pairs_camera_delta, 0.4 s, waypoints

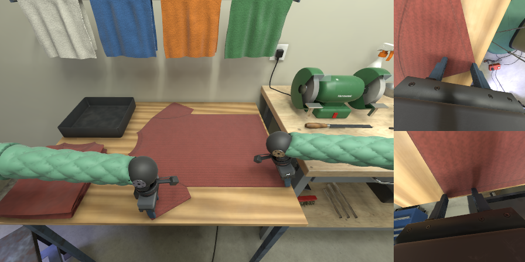R 359 190 739, 37 69 61, -1 -66 75, 56. L -155 272 650, 0 75 66, 1 66 -75, 56. Base. Head 0 41. Camera 1433, 0 -75 -66

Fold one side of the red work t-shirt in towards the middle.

R: position x=+1 y=+0 z=+0 rotation rx=+0.0 ry=+0.1 rz=+0.0 | L: position x=-1 y=+0 z=+0 rotation rx=+0.1 ry=+0.0 rz=+0.0 | base forward=+0 left=+0 turn_left=+0.0 | head pan=+0.2 tilt=+0.1
